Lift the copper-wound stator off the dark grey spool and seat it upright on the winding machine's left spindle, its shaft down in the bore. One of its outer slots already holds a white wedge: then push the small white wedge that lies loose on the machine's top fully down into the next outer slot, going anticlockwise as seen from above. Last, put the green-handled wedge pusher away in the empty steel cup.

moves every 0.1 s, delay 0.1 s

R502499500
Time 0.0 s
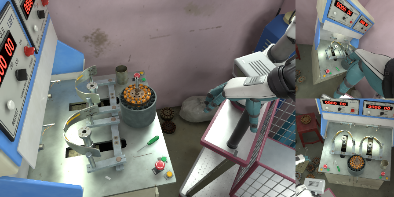C547 R551604330500600500417500555096t515488623i521606624m504606625r487607622e623568398

Rt507504501i500503499m500501500
Rt537527501i501509496m500509499r500504499
R501499499t558557487i503525486m500522495r499513495
Rt550582467i505530479m500539482r497528485
Rt510588453i505530475m500535479r496531480
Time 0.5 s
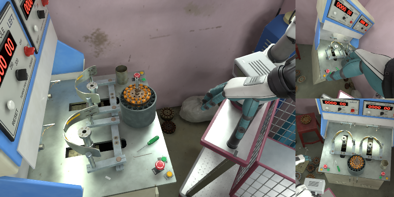C547 R551604330500600500417500555074t574540612i524627613m504630620r486621616e623568398

Rt486561464i503516485r496521484
Rt479531482i501506494
Rt489509496i500498501m501501499r499502498
Ri498480513m501488509r500496504
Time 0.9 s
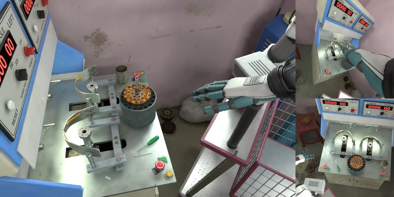C547 R551604330500600500417500555030t561601576i526641601m504651604r483642600e623568398

Rt501498501i497457512m501464516r502477513
Rt501497503i497449502m500447509r503453512
Rt502497503i498461493m500449498r503449503
Rt504496502r502463494
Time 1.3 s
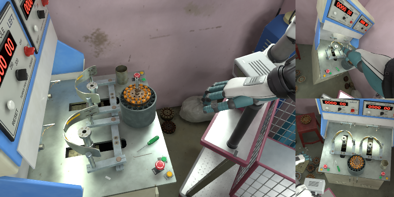C547 R551604330500600500417500555000t562598579i523583607m505591614r486590612e623568398

Ri500494497
Rm500496498r501493496
hold
Rr500498498e496499502
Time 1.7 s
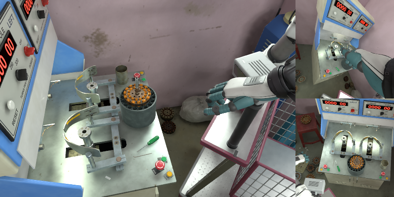C547 R551604330500600500417500555000t564596580i523581605m505584611r487579607e623568398

Re491499505
Re487498507
Re486498508
Re486499507
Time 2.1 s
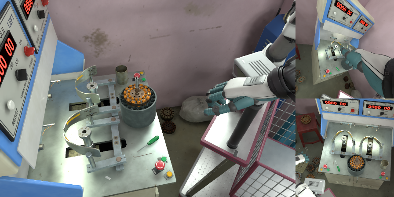C547 R551604330500600500417500555000t564595580i523581605m505584611r487578606e619567401

Re486499507
Re486500507
Re486500506
Re485500506
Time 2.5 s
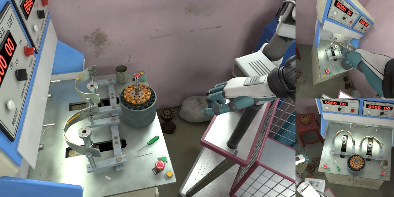C547 R551604330500600500417500555000t564595580i523581605m505584611r487578606e613567404

Re485501505
Re485501505
Re485502505
Re484502505
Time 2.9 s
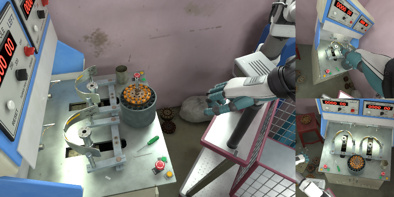C547 R551604330500600500417500555000t564595580i523581605m505584611r487578606e607567406

Re483503504
Re482504504
Re481504504
Re480505504
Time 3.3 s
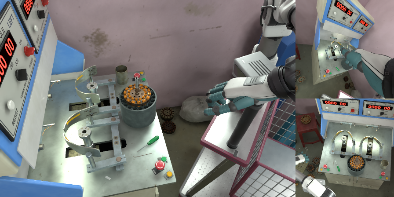C547 R551604330500600500417500555000t564595580i523581605m505584611r487578606e600569408

Re479506503
Re478507503
R499499502499500501500
R495499505497500502500e496498511
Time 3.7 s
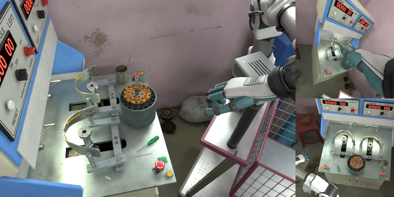C547 R550604330500600499417500555000t564595580i523581605m505584611r487578606e592571409

R488499512494500504500
R479501519491501506500
R472502528488501508500
R466504535486501509500
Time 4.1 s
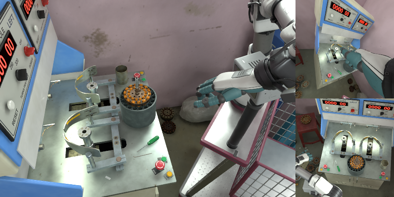C547 R541605337492599488417500556000t564595580i523581605m505584611r487578606e597566421

R464506541485502509500
R465508543485502509500
R466509544486502509500
R467511545487502508500
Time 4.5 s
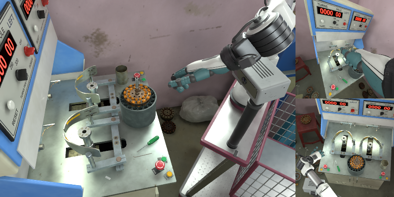C547 R526609354479592468418502558000t564595580i523581605m505584611r487578606e618560433

R467512546487502508500
R468513546487503508500
R470514546487503507500
R469516547487503507500
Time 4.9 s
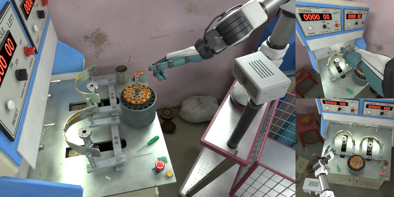C547 R512614372469582452420505560000t564595580i523581605m505584611r487578606e631559433

R470517547487503508500
R472518545488503509500
R473520546488503509500
R473521545487504509500
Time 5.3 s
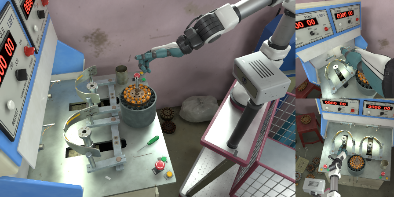C547 R499622391459569440422506562000t564595580i523581605m505584611r487578606e631559434

R480517534490503507500
R490510519494502504500
R496504510497501502500
R496503508497501502500e497501494
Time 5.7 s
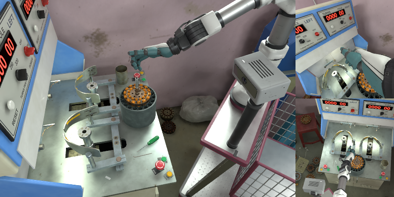C547 R493627402452559435423508563000t564595580i523581605m505584611r487578606e626559435

R496504508497501502500
R495505509497501503500
R495505509497501503500
R496504509498501502500
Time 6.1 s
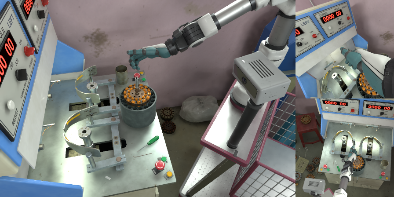C547 R491629405449554433423508564000t564595580i523581605m505584611r487578606e624559432

R496504509498501502500e493501498
R496505509497501503500e492501495
R495507511496501503500e490502491
R494508513496501504500
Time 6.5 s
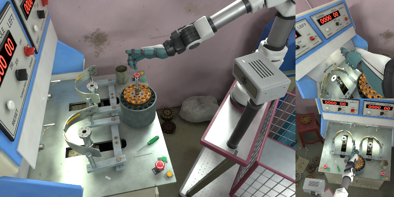C547 R488632410446548431424508564000t564595580i523581605m505584611r487578606e621560431

R494509513496501504500
R494510513496501504500
R494510513495501504500
R493512514495501504500
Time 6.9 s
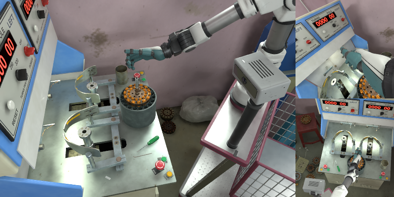C547 R485636415443542429424507565000t564595580i523581605m505584611r487578606e615562422

R490521520492502508500
R488531526489503512500
R490540526487503515500
R494540521488503515500
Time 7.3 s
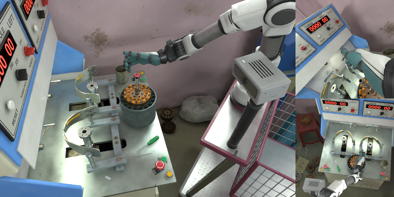C547 R480649425435519426425505566000t564595580i523581605m505584611r487578606e593572405

R499536513490502514500e436542481
R502529507492502512500e450533496
R502522504494501509500e464523504
R502512501496501506500e478513506
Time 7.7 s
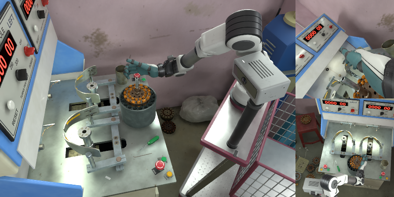C547 R480660428432503427427501568000t564595580i523581605m505584611r487578606e571586401

R502504500
hold
R501499499
hold
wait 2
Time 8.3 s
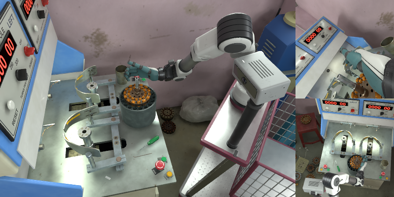C547 R480661428432500427427500568000t564595580i523581605m505584611r487578606e569588402

R501497499
hold
R502497499
hold
hold
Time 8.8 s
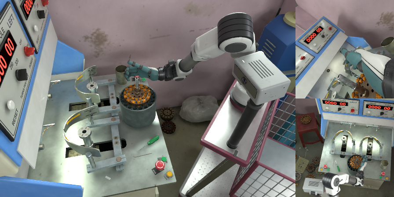C547 R481661428432500427427500568000t564595580i523581605m505584611r487578606e569587402

hold
R500499496
R500500491
R500501485
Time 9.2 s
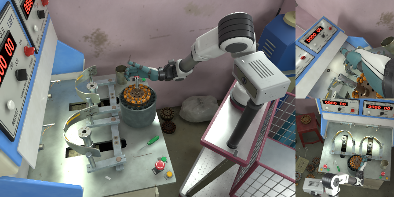C547 R480661427432500427427500568000t564595580i523581605m505584611r487578606e570587401

R500501482e503498499
R500501481e504496501
R502501483500499500500e504495503
R505500483501499500500e506496500
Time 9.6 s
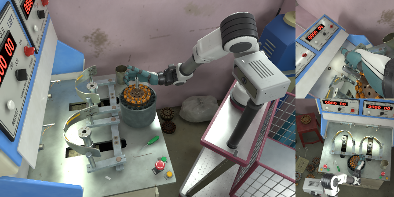C547 R480662419432500427427500568000t564595580i523581605m505584611r487578606e572586401

R508499487e506496498
R508499489
R506499492
R504498495
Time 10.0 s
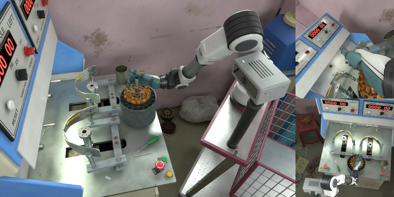C547 R483662415432500427427500568000t564595580i523581605m505584611r487578606e574585399

hold
hold
Ri500487492m500486492r501487492
hold
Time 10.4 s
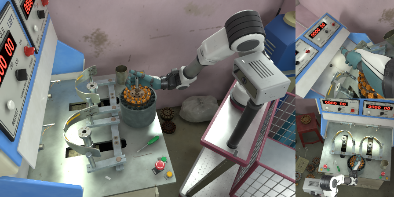C547 R483662414432500426426500568000t564595580i523577604m505581609r487575604e575585399

Ri500488492m500486492r501487492
Ri499490491m500488490r500489490
Ri499491491m500489490r500490490
Ri500492490m500491489r500492489
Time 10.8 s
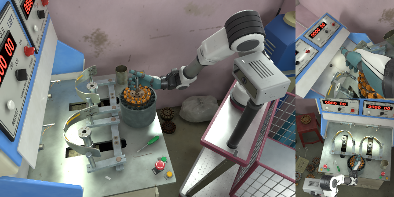C547 R483662414432500426426500568000t564595580i522561591m505562596r487558590e575585399

Ri500494490m500493489r500494489
Ri500494490m500494488r501494489
Ri500494489m500494488r500494489
Ri500494489m500494488r500494488
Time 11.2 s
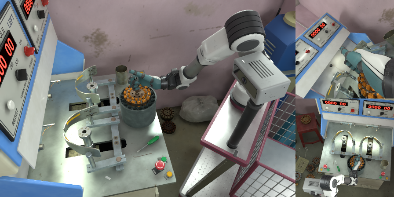C547 R483662414432500426426500568000t564595580i522553578m505554581r488550576e575585399

Ri501495489m500494488r500495488
Rt499501500i500500499m501500500r500500499
Rt498501500i500500499m500500499r500500499
Rt496502499i500500498m500500498r500500499
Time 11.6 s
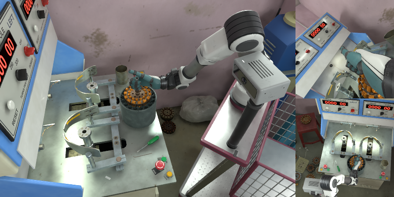C547 R483662414433500426426499567000t564596580i522550572m505550575r488547570e575585399

Rt496502499i500500497m500500497r500500498
Rt495502499i500500497m500500497r500500497
Rt495502499i500500497m500500497
Ri500500496m500500496r500500497
Rt497501499m500500496r500500497
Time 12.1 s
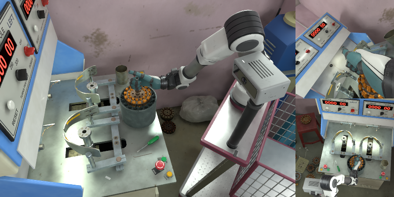C547 R483662414433500426426499567000t557599578i522549569m505549570r488548567e575585399

Rt498501500i500500496m500500496r500500497
Rt498501500m500500496r500500497
Ri500500496m500501496r500500497
Rm500501496r500500497
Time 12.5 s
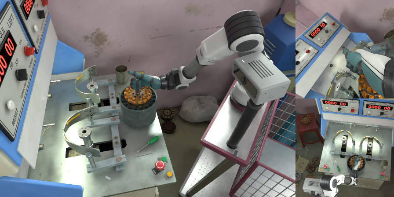C547 R482662414433500426426500567000t555600578i522549566m505549565r488548565e575585399

Rm500501496r500500497
Ri501500496r500500497
Rm500501496r500500497
R503498500
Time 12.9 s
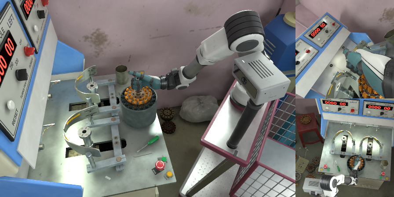C547 R482662414433500426426500567000t554600578i523548564m505548562r488547563e575585399

R503497501i500501497m500501496r500500497
Ri500501497m500501496
R502496501i500501497r500501497
Ri500501497m500501496r500501497
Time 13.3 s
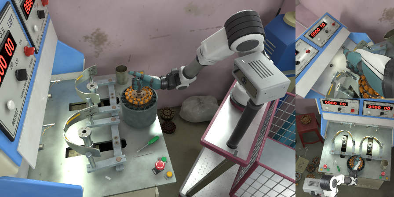C547 R483662414432500426426500568000t554600578i523547562m505547559r488546560e575585399

Ri500501497
R502495500i500501497m500501496r499501497
Ri500501497
Ri500501497m500501496r500501497
